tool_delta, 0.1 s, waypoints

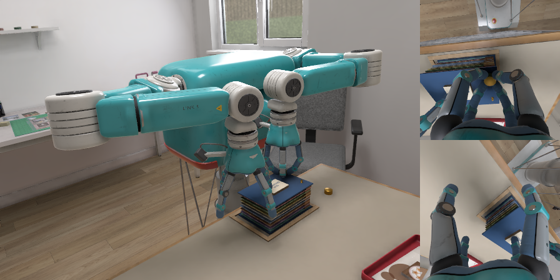R 49 359 576, 1 100 0, 78 -1 63, 126, tips 0 -73 123, 72 0 123, 0 73 123, -72 0 123. L 155 362 699, 0 100 -1, 22 1 97, 15, tips 0 14 121, 14 0 122, 0 -14 122, -14 0 122. Base. Camera 1308, -3 36 93, 100 8 0

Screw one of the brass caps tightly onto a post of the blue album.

R500501501503502500492t500500500i501500499m500494503r500500500 L498501499500499553485t500491496i484500491m500517490r516500491 B500500500
